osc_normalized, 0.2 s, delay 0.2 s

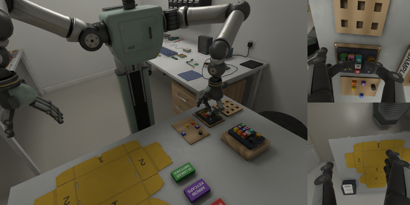R 421 -525 263, 0 0 -100, 0 100 0, 126, tips 0 -75 145, 23 74 147, 0 74 147, -23 74 147. L 486 198 42, 0 0 -100, 100 1 0, 19, tips 0 21 130, 23 -82 144, 0 -17 131, -23 -78 145. Base. Camera 998 -339 603, -76 33 -56, 46 88 -10

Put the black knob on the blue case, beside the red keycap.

[0.000, 0.000, 0.000, 0.000, 0.000, 0.000, -1.00, 0.000, 0.000, 0.000, 0.000, 0.000, 0.000, 0.000, 0.000, 0.000, 0.000, 0.000, 0.000, 0.115, -0.209, 0.006, 0.001, 0.001, 0.106, 0.75, 0.000, 0.000, 0.000, 0.000, -0.027, -0.027, 0.000, 0.000, 0.000, 0.000, -0.038, -0.029, 0.000, 0.000, 0.000]
